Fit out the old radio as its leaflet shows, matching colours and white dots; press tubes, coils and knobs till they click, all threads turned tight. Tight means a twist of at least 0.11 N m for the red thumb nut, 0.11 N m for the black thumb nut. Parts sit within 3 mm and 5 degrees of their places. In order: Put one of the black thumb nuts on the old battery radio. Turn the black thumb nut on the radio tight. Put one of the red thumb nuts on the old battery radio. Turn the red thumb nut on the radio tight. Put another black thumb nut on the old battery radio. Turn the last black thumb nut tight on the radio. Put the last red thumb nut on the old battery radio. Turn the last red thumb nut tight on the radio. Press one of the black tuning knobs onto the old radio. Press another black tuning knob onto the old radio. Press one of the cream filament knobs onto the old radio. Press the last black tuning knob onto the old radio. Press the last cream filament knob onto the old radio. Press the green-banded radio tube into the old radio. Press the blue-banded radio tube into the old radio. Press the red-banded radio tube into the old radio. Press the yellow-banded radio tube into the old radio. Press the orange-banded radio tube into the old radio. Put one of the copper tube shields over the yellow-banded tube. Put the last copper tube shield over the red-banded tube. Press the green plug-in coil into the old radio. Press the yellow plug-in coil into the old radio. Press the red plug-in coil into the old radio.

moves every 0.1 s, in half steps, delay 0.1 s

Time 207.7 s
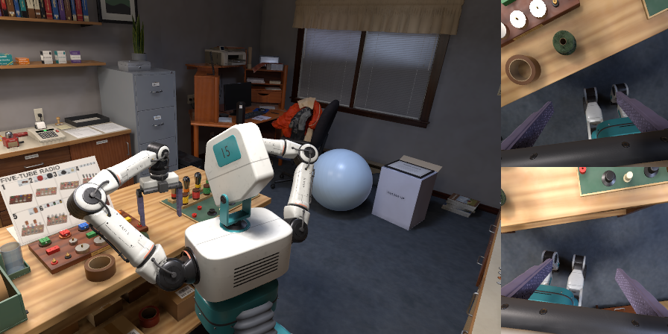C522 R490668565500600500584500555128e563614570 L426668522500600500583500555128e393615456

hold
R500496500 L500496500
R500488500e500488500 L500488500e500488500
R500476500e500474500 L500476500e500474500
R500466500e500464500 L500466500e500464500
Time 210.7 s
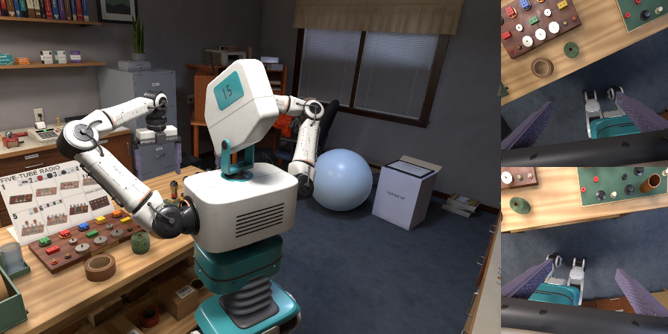C522 R490623565500600500584500555128e563570570 L426624522500600500583500555128e393571456

L476502526506482495500e483518510
R500500500 L461506538507472493500e471532515
L444510547509462489500e467540513
L429516553511452487500e463550511
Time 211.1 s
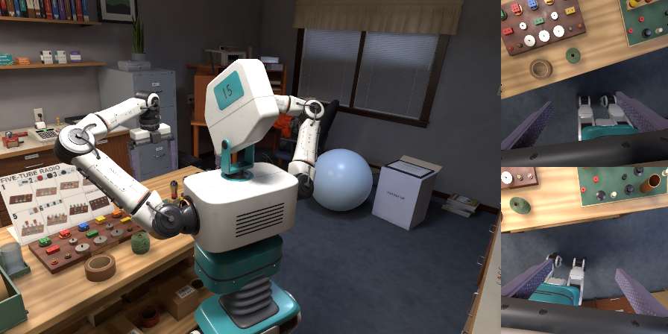C522 R490623565500600500584500555128e563570570 L419624529504600505573494568128e390575458

L411524556511442487500e461558510
L390536552509432487500e461566508
L373552542505424486500e460574502
L358568527501418486500e463576495
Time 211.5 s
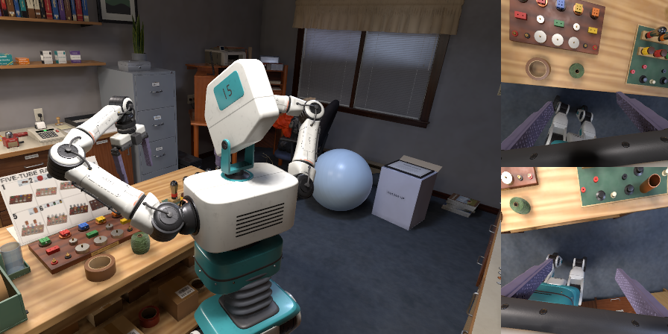C522 R490623565500600500584500555128e563570570 L398631540510598515532483593128e381587460

L348584508499414488500e467578489
L344598486495410490500e470580485
L346606462489410493500e478576476
L354610439486414495500e483568473
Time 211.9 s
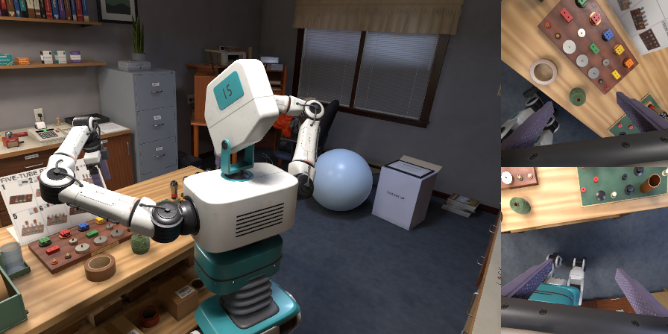C522 R490623565500600500584500555128e563570570 L365651540509598518466486593128e374605458

L366608420484420497500e487560473
L385602410482428500500e493550470
L405588408482438504500e495542472
L426570414484448503500e498534474
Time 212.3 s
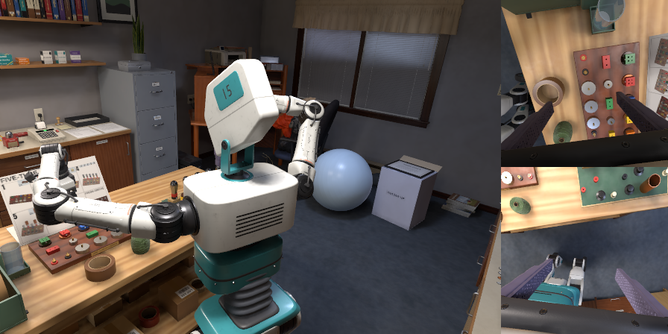C522 R490623565500600500584500555128e563570570 L337674522504600508419498559128e371618453

L447552429488460503500e498526478
L465536451490474505500
L484518475494488505500
L495504492
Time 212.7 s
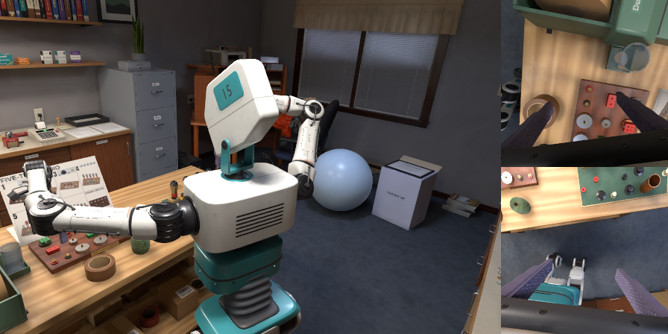C522 R490623565500600500583500555128e563570570 L327684509500600500407500536128e371624449

L500500498500500500500
hold
hold
B500500499
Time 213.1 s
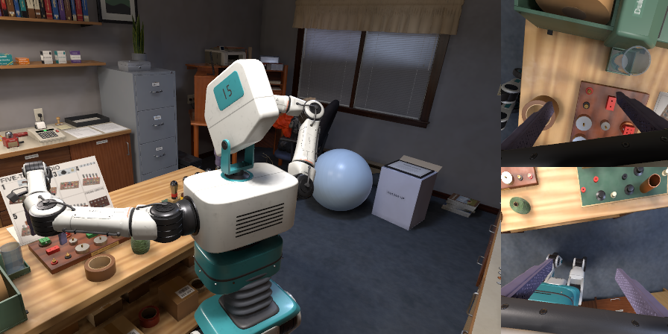C522 R490623565500600500584500555128e563570570 L326685508500600500406500535128e371624448

B500500493
B500500483
L500498502 B500500473
R502500502 L500498504 B500500464
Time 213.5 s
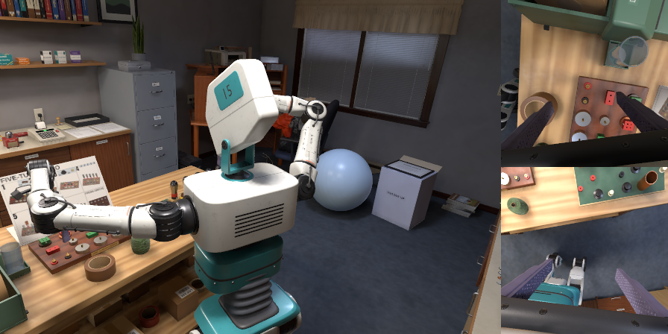C522 R493623566500600500585500552128e566570568 L328685515500600500408500538128e370624451

B500500455
R502500500 L502500502 B500500447
L502500502 B499500440
B499500434
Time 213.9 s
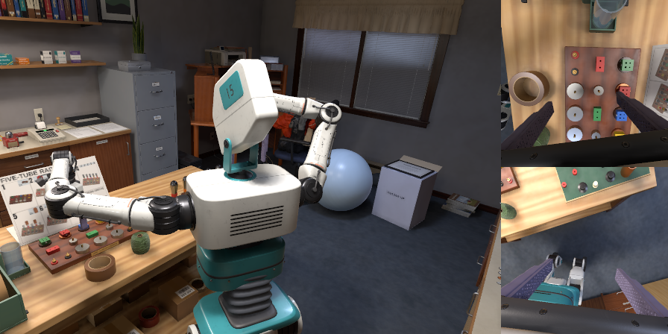C522 R507623567500600500592500539128e578570560 L336685541500600500414500552128e368624470

B500500429
L500500502 B500500426
B500500423
B500500421
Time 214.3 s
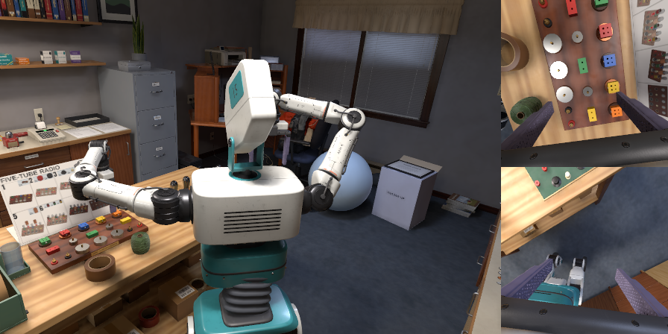C522 R527623564500600500598500518128e595570542 L355685577500600500428500569128e371624500

B500500421
B499500423
B499500425
B500500429
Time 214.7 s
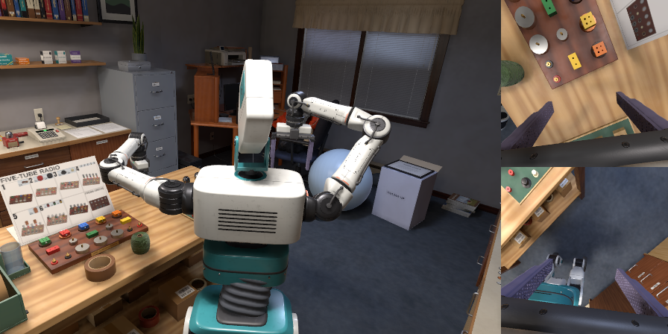C522 R549623556500600500600500494128e609570518 L385685610500600500447500585128e382624531

B500500433
B500500439
B500500446
L498500498 B500500454
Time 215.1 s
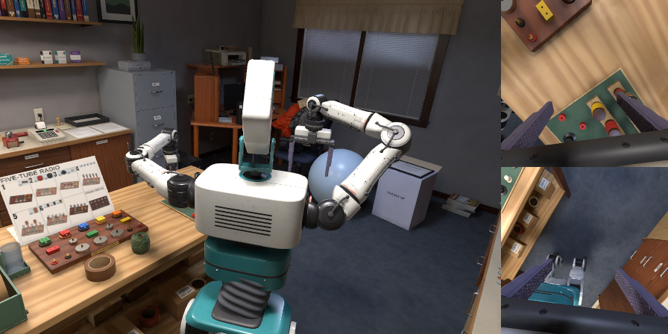C522 R564623545500600500596500474128e616570495 L414685631500600500465500594128e397624556

B499500463
B499500472
L498500498 B500500481
B501500491
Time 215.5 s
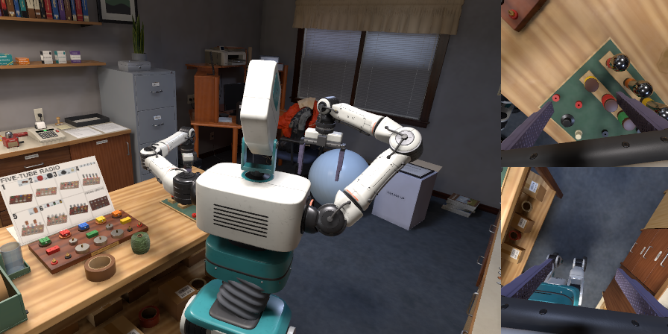C522 R572623538500600500593500464128e618570482 L431685639500600500475500597128e407624568

R498500502 L496500500 B505500498
B516500499
B530500496
B543500493
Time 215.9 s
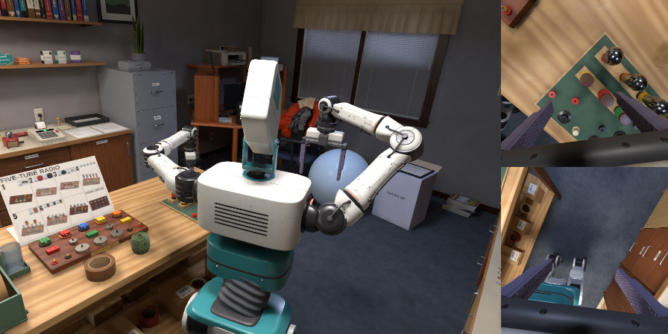C522 R573623541500600500593500463128e619570483 L434684644500600501476500597128e409624572

B552500492
B558499492
B559499492
B557500492
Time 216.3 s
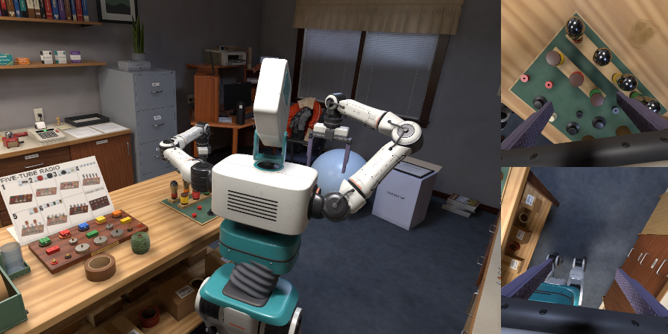C522 R584623562500600500592500460128e627570501 L447684668500600500478500598128e420624594

B552500493
B544500494
B532500495
B518500497
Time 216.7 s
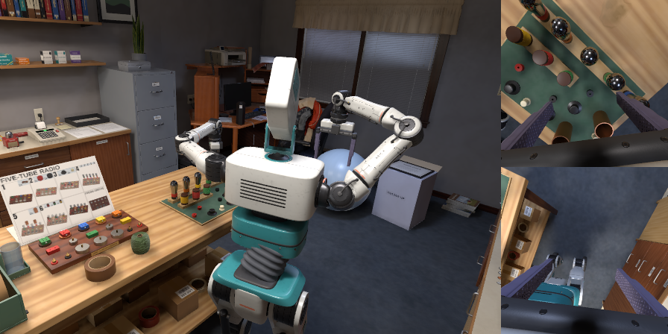C522 R595623581500600500591500458128e637570520 L460685689500600500480500598128e431624618

hold
hold
hold
hold
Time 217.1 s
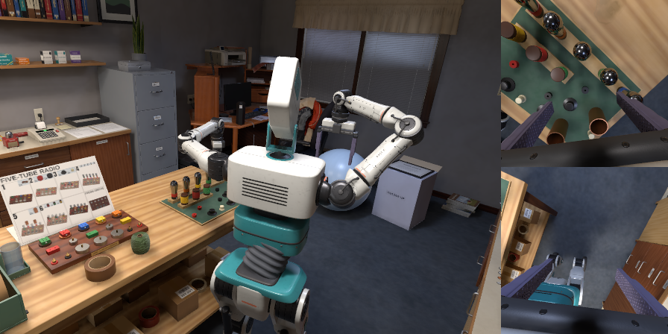C522 R596623583500600500591500458128e639570523 L461684691500600500480500598128e434624622

hold
hold
hold
L500500500500500500460
L500500500500500500460
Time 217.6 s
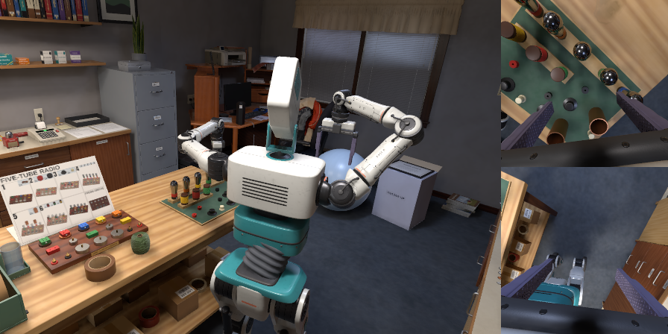C522 R596623583500600500591500458128e639570523 L461684692500600500480500598128e433624622

L500500500500500500460
hold
L500500500500500500460
L500500500500500500460
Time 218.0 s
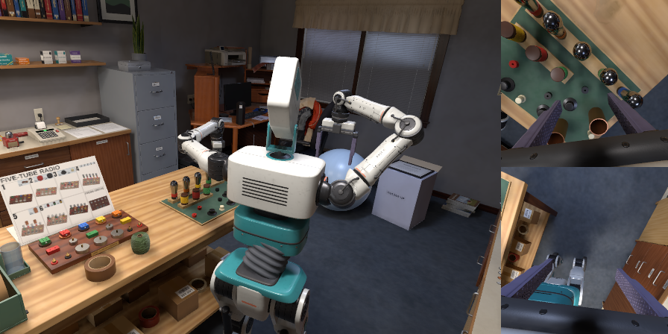C522 R596623583500600500591500458128e639570523 L461684692500600500480500598088e433624622

L500500500500500500460
L500500500500500500460
L500500500500500500466
hold
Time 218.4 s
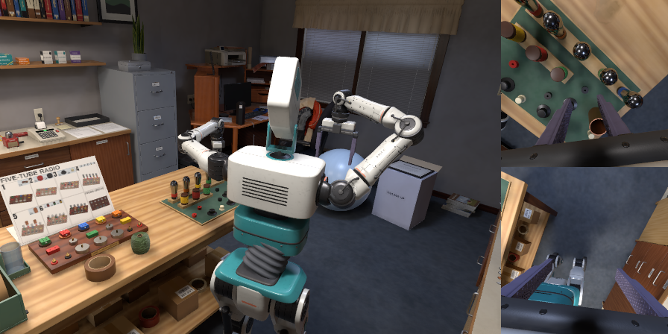C522 R596623583500600500591500458128e639570523 L461684692500600500480500598041e433624622

hold
hold
L502508500
L508528501
L510550503500502500500
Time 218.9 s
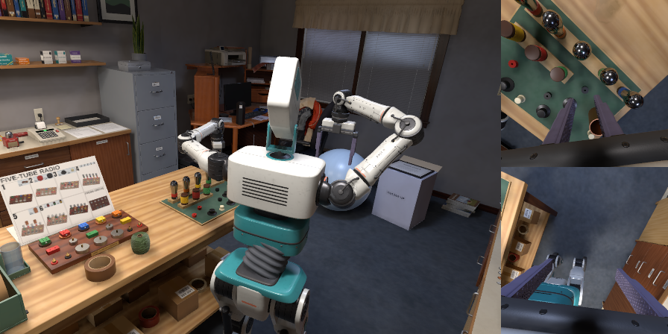C522 R596623583500600500591500458128e639570523 L462686692500600500480500598039e433624622

L511570505
L506582503
L502584502
L500578500
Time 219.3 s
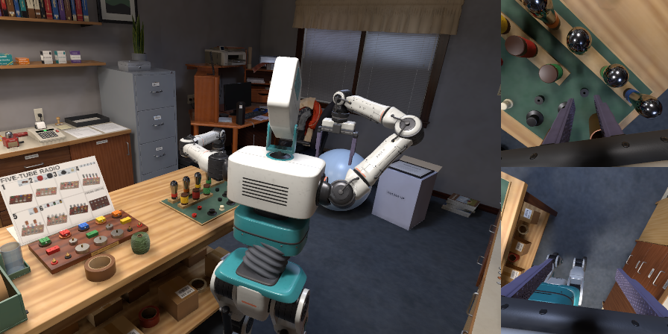C522 R596623583500600500591500458128e639570523 L463702692500600500481500598039e435629623

L500568500
L500554500
L500542500
L500528500
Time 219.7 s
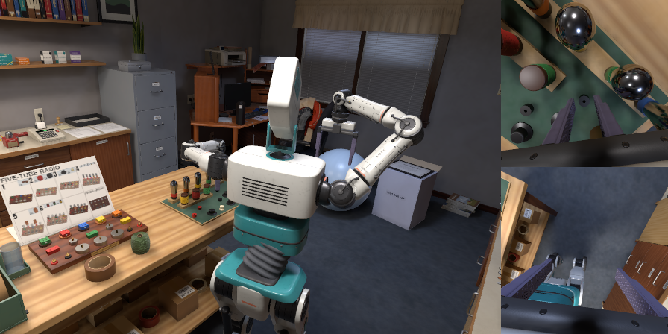C522 R596623583500600500591500458128e639570523 L463716692500600500481500598039e437635623

L500512500
hold
hold
L500500500500500500461
hold
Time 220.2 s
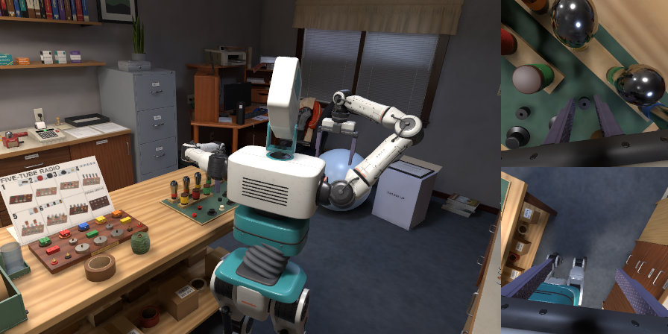C522 R596623583500600500591500458128e639570523 L463718692500600500481500598039e437636623

hold
hold
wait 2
L500498500
L500478500
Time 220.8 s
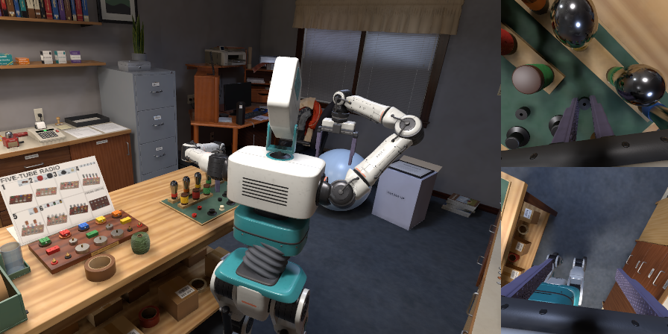C522 R596623583500600500591500458128e639570523 L463718692500600500481500598023e437636624

L500450500
L498428498500498500500
L495416494500494500500
L489420487498484500500
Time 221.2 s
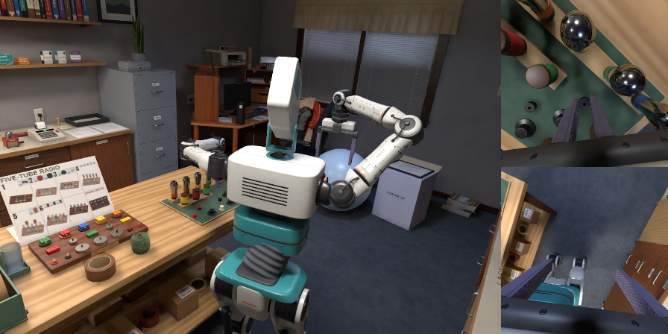C522 R596623583500600500591500458128e639570523 L463709692500600501481500598023e435633623

L480434478498474500500
L478458474498468500500
L475482472500464500500
L475496470500464500500
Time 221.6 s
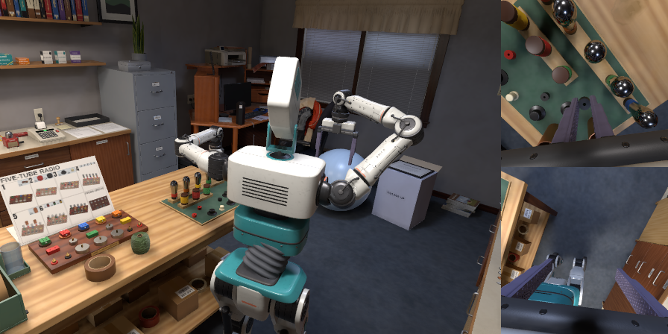C522 R596623583500600500591500458128e639570523 L460694688500600500464500593023e429628619

L475500470498464500500
L475500470498464500500
L475500470500464500500
L473500470500464500500
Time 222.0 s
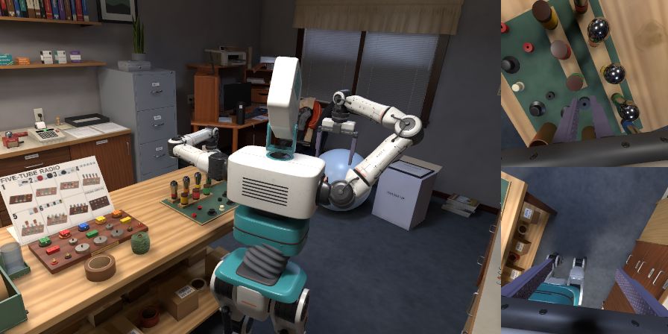C522 R596623583500600500591500458128e639570523 L454694682500600500439500579023e423628613

L473500470500464500500
L475500470500464500500
L475500470498464500500
L475500470498462498500
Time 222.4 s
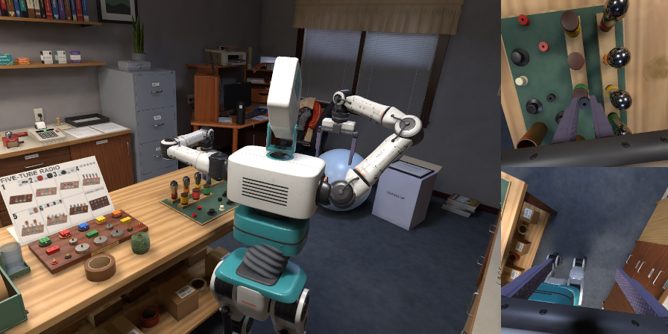C522 R596623583500600500591500458128e639570523 L448694675499600501419499559023e416627607

L475500472500462498500
L475500472500464500500
L475500470498466500500
L475500470498464500500
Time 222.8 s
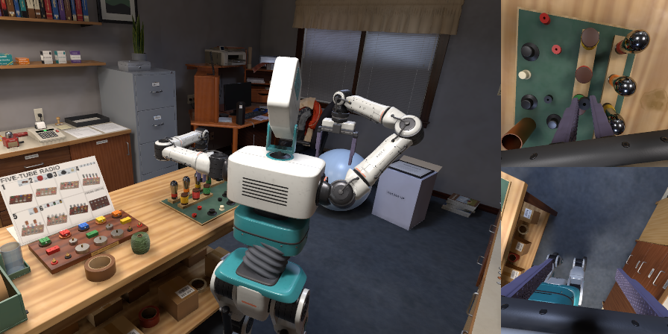C522 R596623583500600500591500458128e639570523 L443694669500600500406500534023e411626600

L473500470500464500500
L473500470500464500500
L475500470500464500500
L475500472500464500500
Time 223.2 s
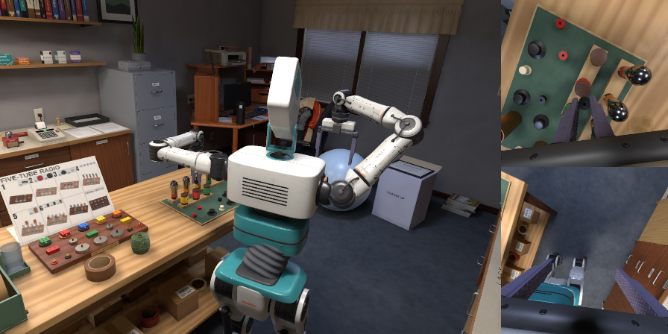C522 R596623583500600500591500458128e639570523 L437694662500600500400500507023e407625593

L475500470498464500500
L475500470498464500500
Re500500500 L475500470500464500500e487502465
L473500470500464500500
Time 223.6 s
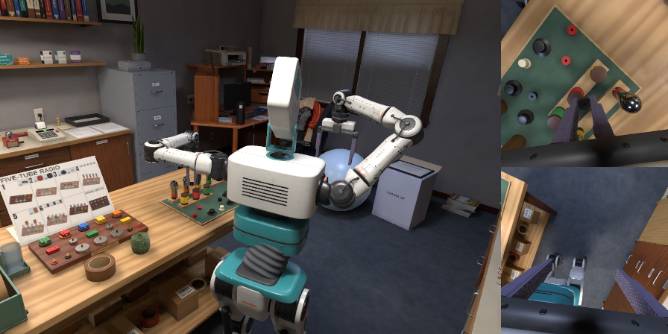C522 R596623583500600500591500458128e639570523 L431694656500600500402500479023e404624586

L473500472500464500500
L475502470498464500500
L475500470500464500500
L475498470500464500500
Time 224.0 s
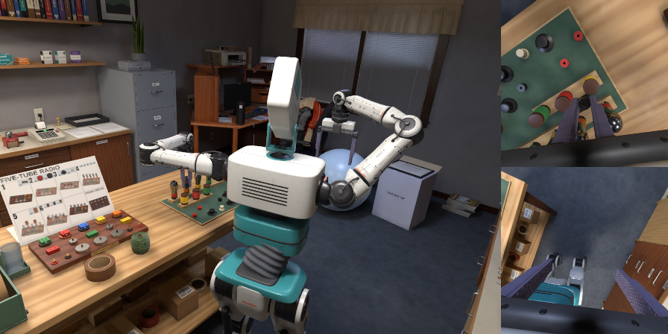C522 R596623583500600500591500458128e639570523 L426694649500600500412500452023e402624578

L475500472500464500500
L473500472498464500500
L473500470498464500500e495500468
L475500470500464500500e495504466
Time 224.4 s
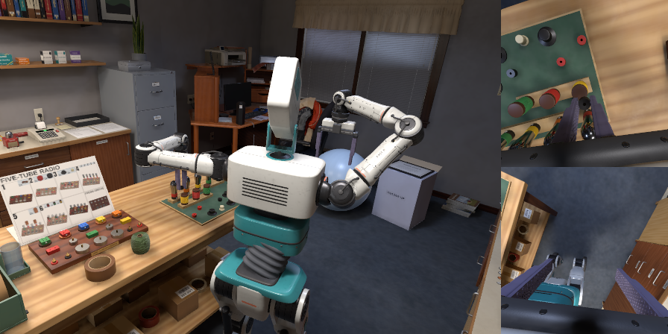C522 R596623583500600500591500458128e639570523 L420694643500600500429500430023e400622570

L475500470500464500500
L475500470500464500500
L475500470500464500500
L475500472500464500500
